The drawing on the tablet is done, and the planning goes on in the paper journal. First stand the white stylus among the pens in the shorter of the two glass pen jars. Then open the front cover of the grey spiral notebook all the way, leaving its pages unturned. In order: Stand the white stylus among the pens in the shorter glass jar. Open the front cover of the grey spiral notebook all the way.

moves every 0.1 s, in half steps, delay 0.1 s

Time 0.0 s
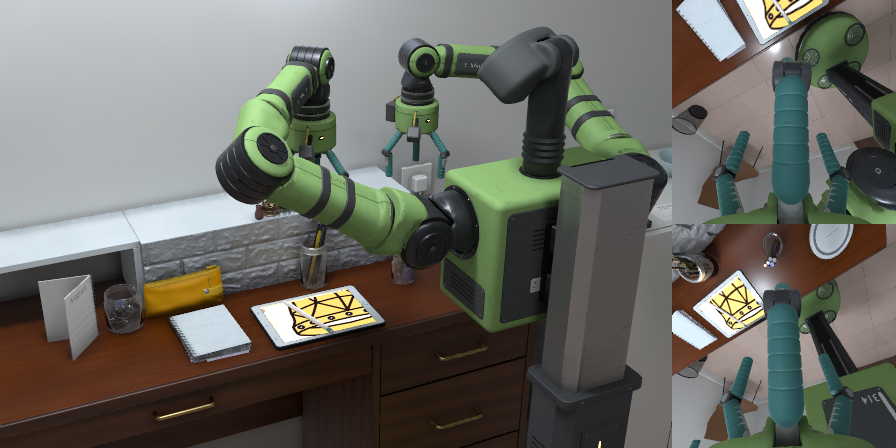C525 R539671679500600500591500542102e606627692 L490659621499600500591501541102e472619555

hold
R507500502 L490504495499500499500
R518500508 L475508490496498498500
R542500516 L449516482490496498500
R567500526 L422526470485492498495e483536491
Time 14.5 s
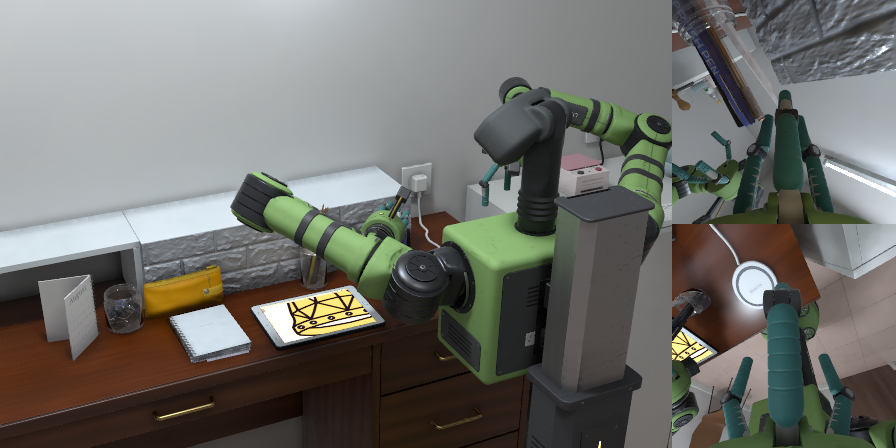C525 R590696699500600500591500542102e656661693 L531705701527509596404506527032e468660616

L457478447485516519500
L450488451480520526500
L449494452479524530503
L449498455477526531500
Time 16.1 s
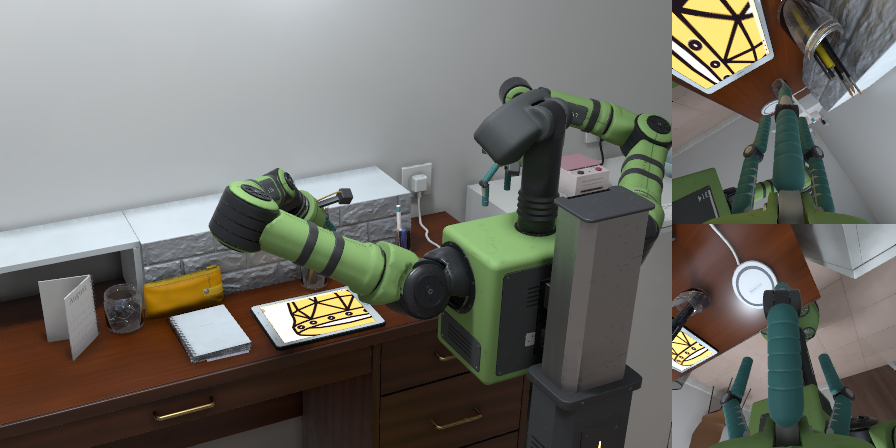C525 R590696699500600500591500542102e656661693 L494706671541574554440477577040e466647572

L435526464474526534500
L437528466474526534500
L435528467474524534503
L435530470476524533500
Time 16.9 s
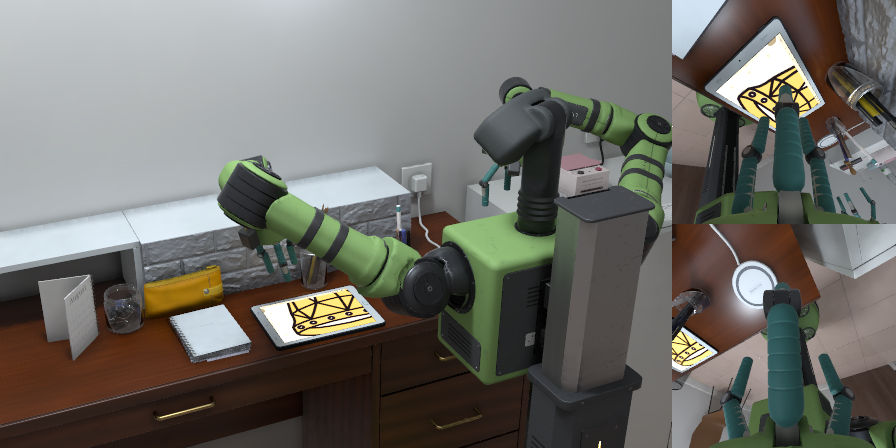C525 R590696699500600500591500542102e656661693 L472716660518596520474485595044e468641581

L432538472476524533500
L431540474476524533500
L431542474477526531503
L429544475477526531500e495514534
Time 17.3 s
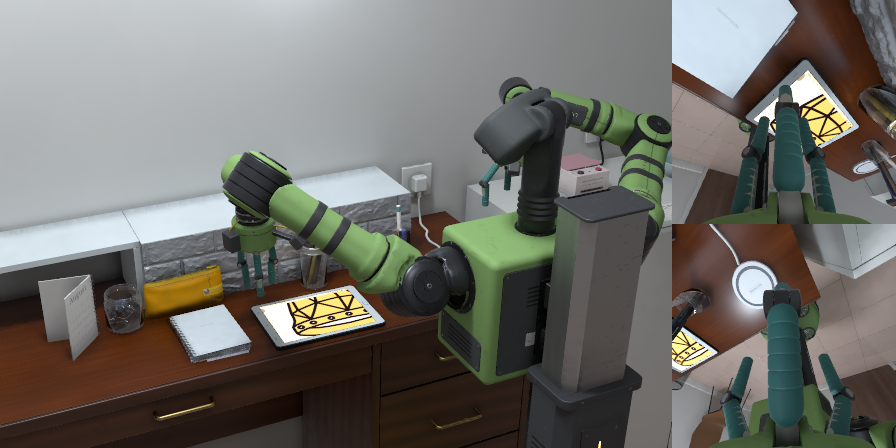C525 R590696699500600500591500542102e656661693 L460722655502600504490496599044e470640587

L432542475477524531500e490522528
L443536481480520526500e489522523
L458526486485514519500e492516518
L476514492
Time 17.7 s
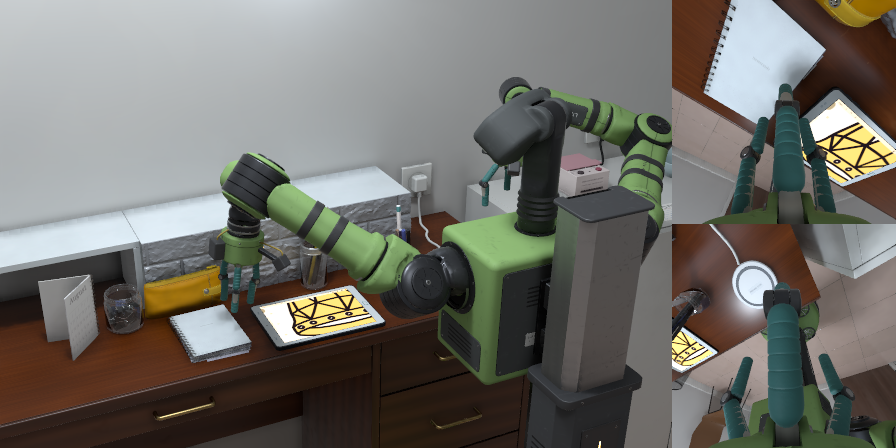C525 R590696699500600500591500542102e656661693 L450729651485599493503508600047e469642592

L489506497497504506500
hold
hold
hold
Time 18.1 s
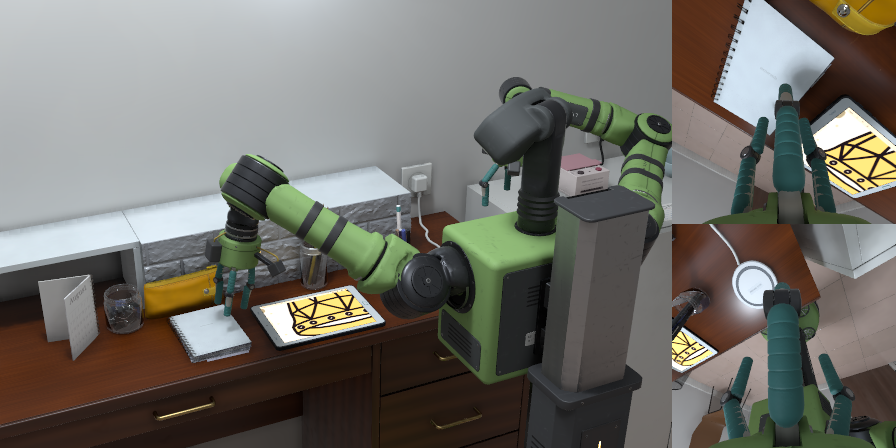C525 R590696699500600500591500542102e656661693 L447730651481598491506511599047e468644594

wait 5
L499518499
L497536497
L495546494
L493540495
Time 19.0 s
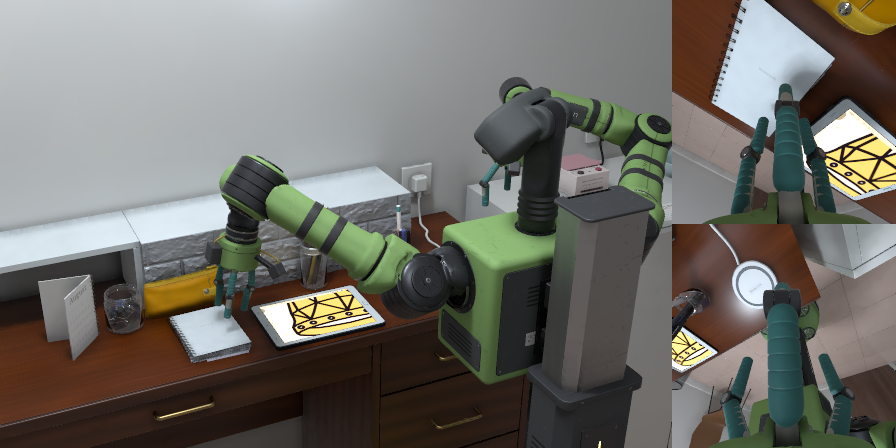C525 R590696699500600500591500542102e656661693 L447733651482598491506510599047e468644594

L492526494
L493512495
L492504497
L492500497
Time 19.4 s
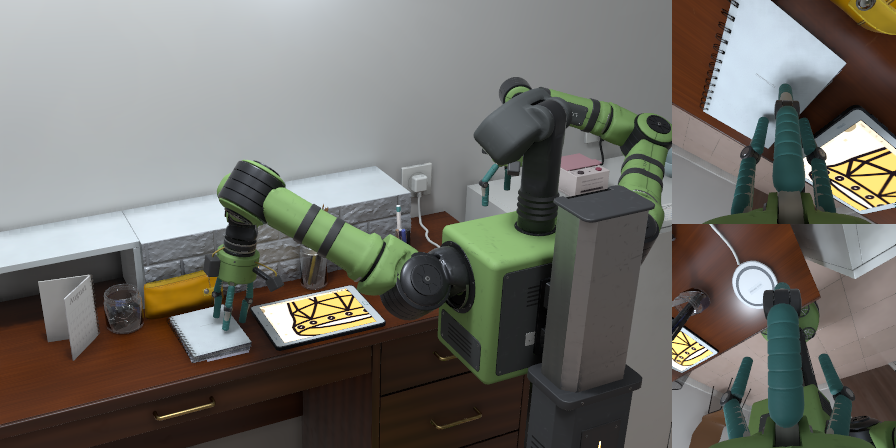C525 R590696699500600500591500542102e656661693 L446738650482598491506511599047e467647595

L492498497
L494496497
L494492497
L496488498
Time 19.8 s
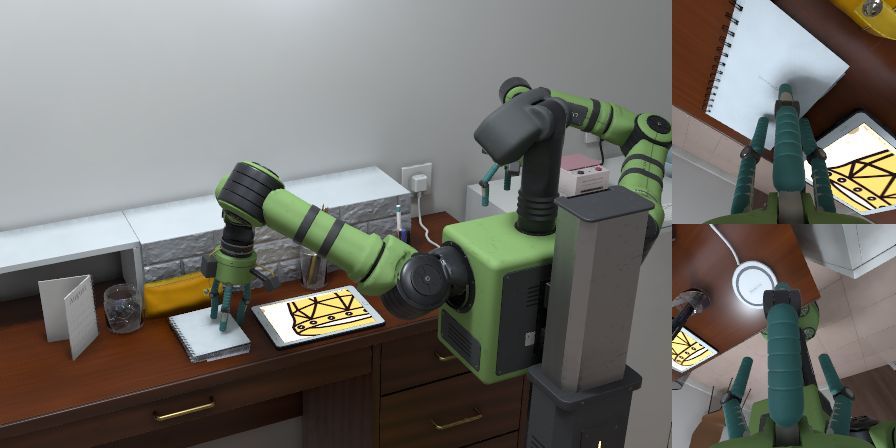C525 R590696699500600500591500542102e656661693 L445738649482598491506510599047e466647595

L494480497
L494474497
L490468495
L489464494
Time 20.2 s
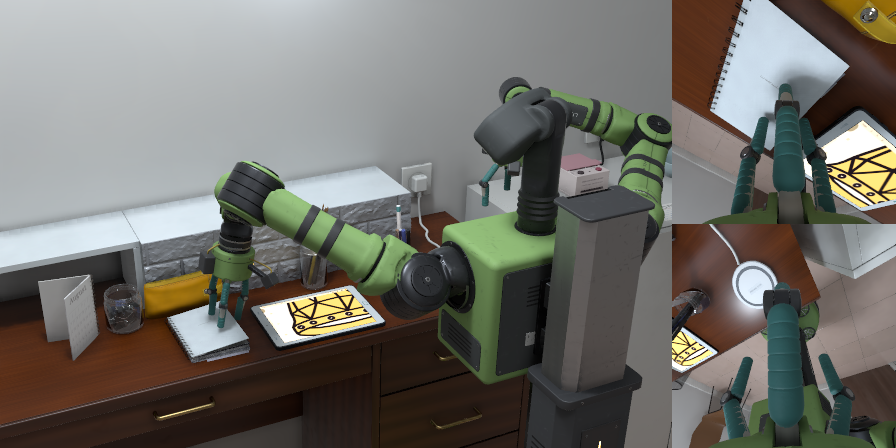C525 R590696699500600500591500542102e656661693 L444735649482598491506510599047e467646593

L485460492
L481458490
L477458489
L475460487
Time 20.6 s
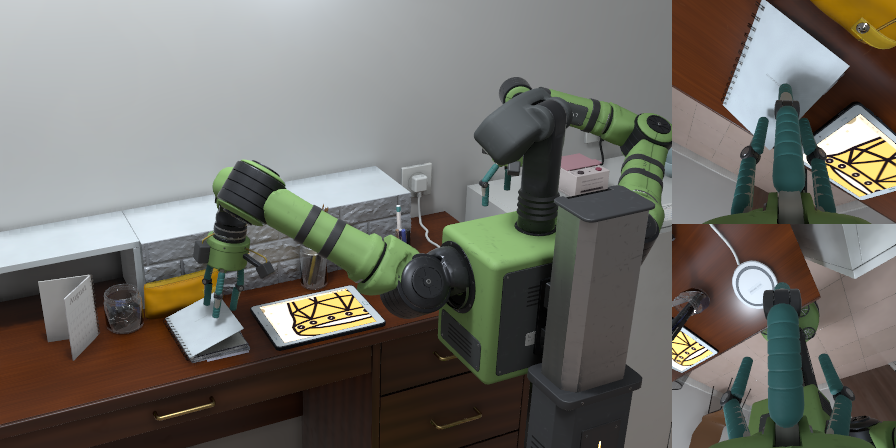C525 R590696699500600500591500542102e656661693 L442728648482598491506510599047e467644590

L475464487
L477470489
L485480492
hold
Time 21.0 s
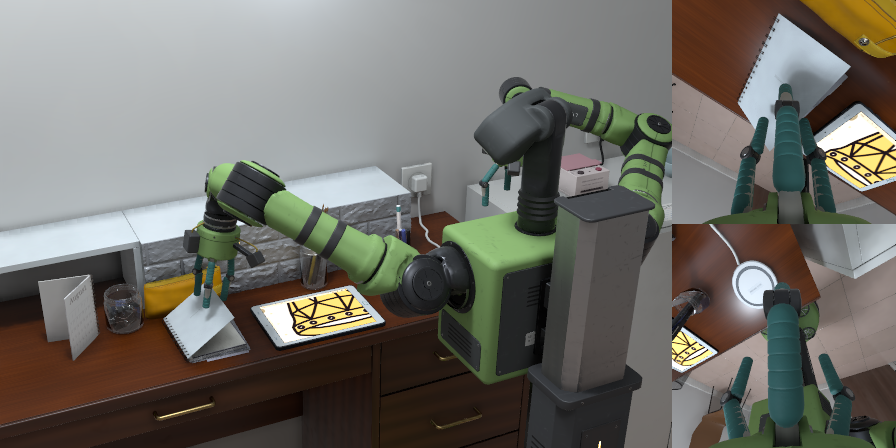C525 R590696699500600500591500542102e656661693 L438722645482598491506510599047e467643587

hold
hold
L489490494
L475480487501500501500
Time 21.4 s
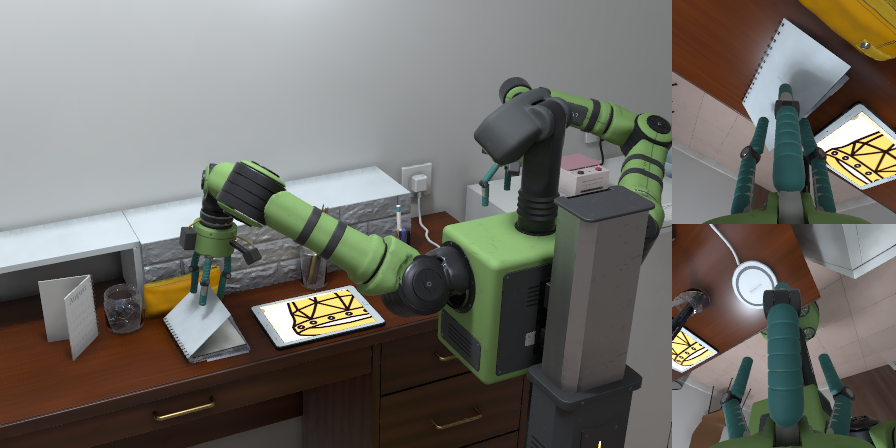C525 R590696699500600500591500542102e656661693 L437721645482598491506510599047e467643587

L460470477506502500500
L449468468511502501500
L440472457518504500500
L433478450524504497500
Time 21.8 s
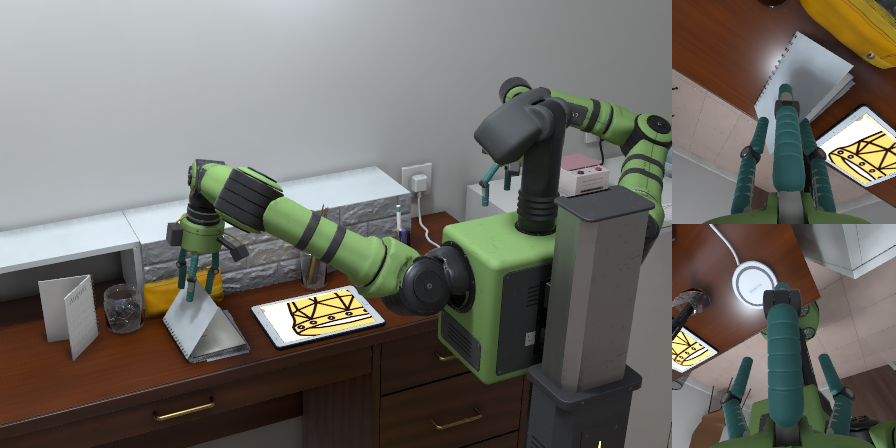C525 R590696699500600500591500542102e656661693 L430716641481598495506507600047e467644582

L428488444527504497500
L427498442527502497500
L433516447529502493500
L443534455532502485500
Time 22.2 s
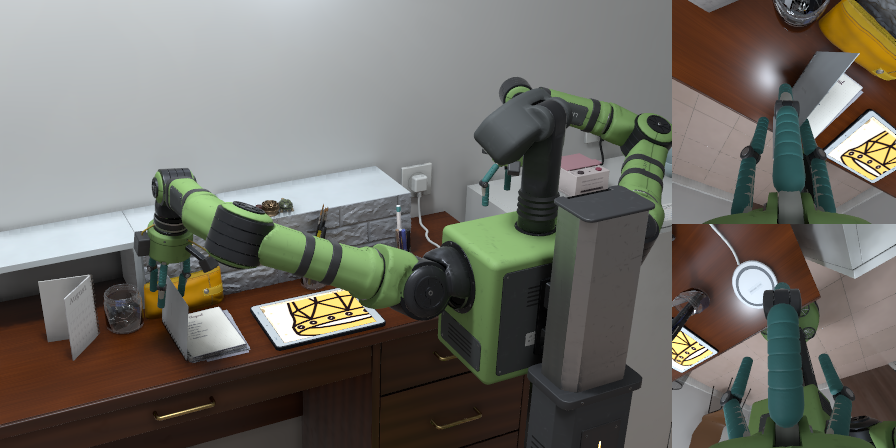C525 R590696699500600500591500542102e656661693 L418714632483598511508491599047e464652568

L443550457534500478500
L441560459534500475500
L443564460534498475500
L452562465532496476500
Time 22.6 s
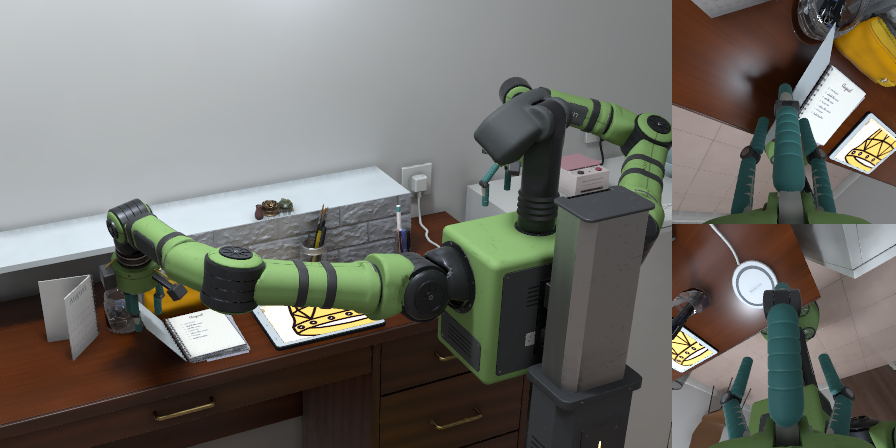C525 R590696699500600500591500542102e656661693 L408722624496595530506471595047e461667559

L462558473534496478500
L470552479532494479500
L474546486528494483500
L478538490521494487500
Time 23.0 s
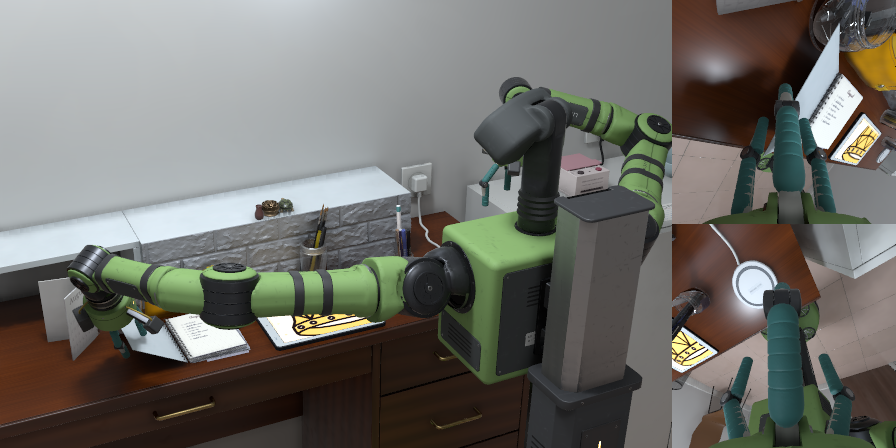C525 R590696699500600500591500542102e656661693 L402732620508588547499452588047e460674560

L482526495513496494500
L485518495
L481508490
L475500487500500500503
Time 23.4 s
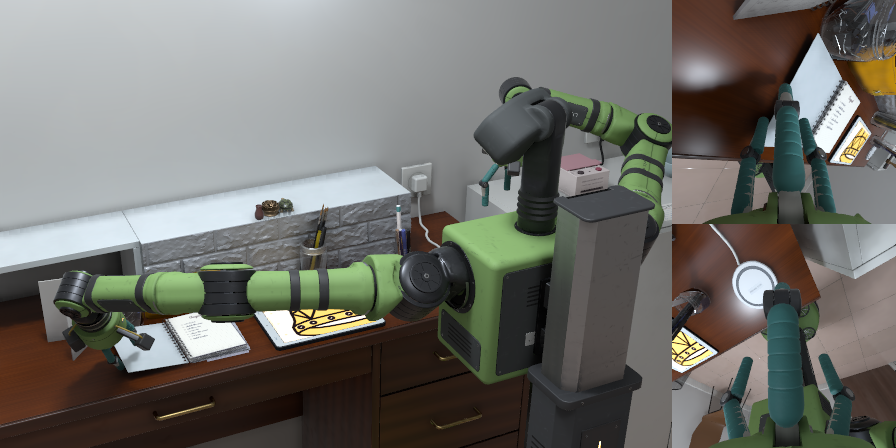C525 R590696699500600500591500542102e656661693 L399736619511583554495446584047e458675566

L474484486
L479466486499502501520
L491444478493502504500
L502430469487502506500e508474461
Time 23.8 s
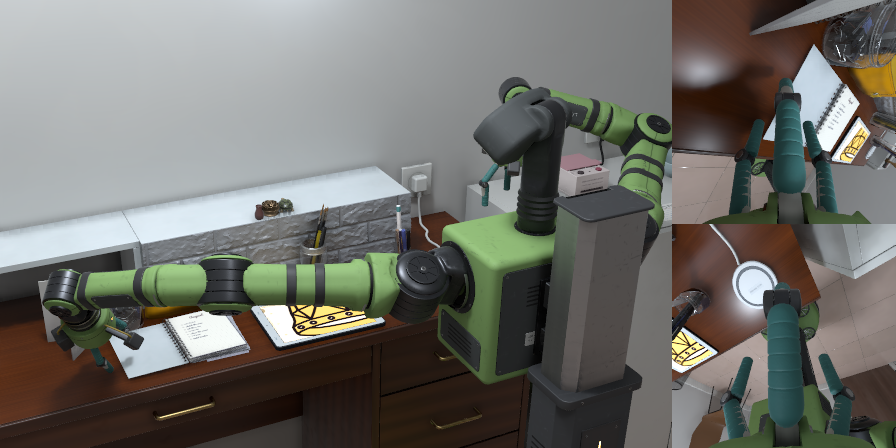C525 R590696699500600500591500542102e656661693 L395733616511584554495446584068e457676573

L511420461483504508523e515478438
L516416456480504510500e518492430
L518416454477504513524e515502438
L516424458478504512500e512506457
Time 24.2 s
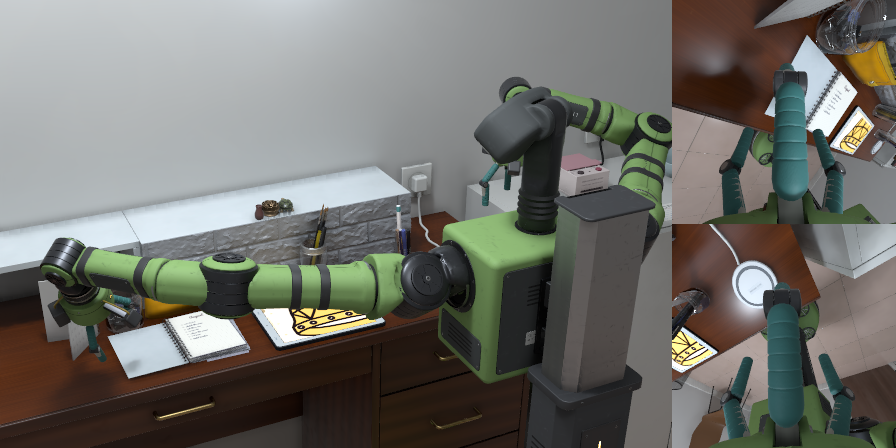C525 R590696699500600500591500542102e656661693 L396720610507589546499454589094e459672565

L515434465482502510500e509506471
L510460478488502505500
hold
L502496496
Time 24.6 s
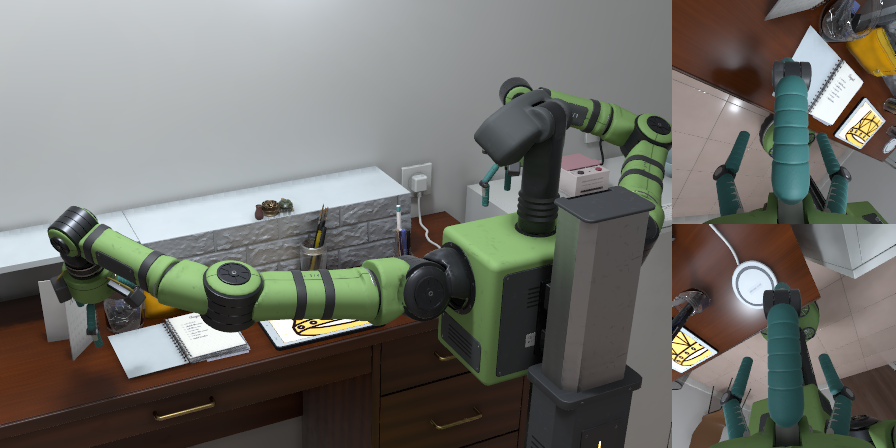C525 R590696699500600500591500542102e656661693 L398710604502593537503463593102e460673559

hold
hold
hold
hold
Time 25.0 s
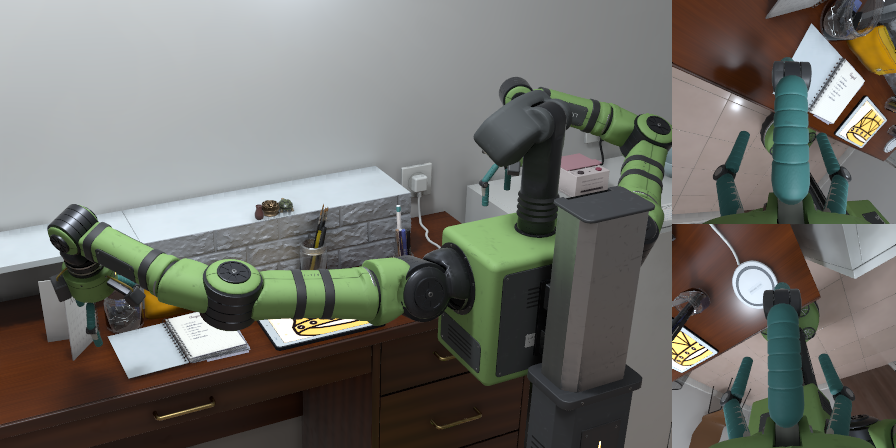C525 R590696699500600500591500542102e656661693 L399709604503593536503464593102e461673559

hold
hold
hold
hold
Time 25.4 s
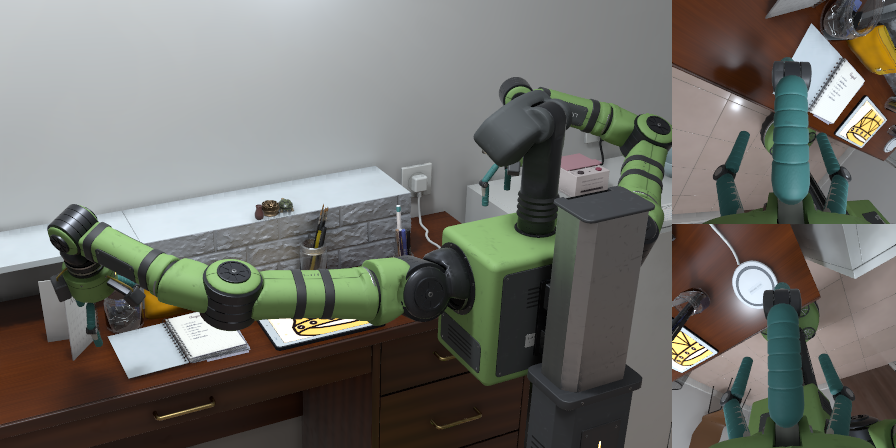C525 R590696699500600500591500542102e656661693 L399709604503593536503464593102e461673559

done
